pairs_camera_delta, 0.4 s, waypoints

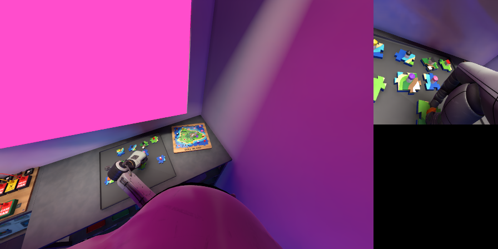R -311 262 858, 0 62 79, 23 -77 60, 1, tips 19 40 149, 22 68 150, 8 53 80, -14 49 72. Base. Head 9 50. Camera 868, 0 -65 -76

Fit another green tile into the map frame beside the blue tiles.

position x=+0 y=-26 z=-30 grip=-1 thumb thumb_x=+1 thumb_y=+12 thumb_z=-3 index index_x=+2 index_y=-12 index_z=-4 middle middle_x=+0 middle_y=+1 middle_z=-5 ring ring_x=+0 ring_y=+1 ring_z=-3 | base forward=+0 left=+0 turn_left=+0.0 | head pan=-0.4 tilt=+0.2
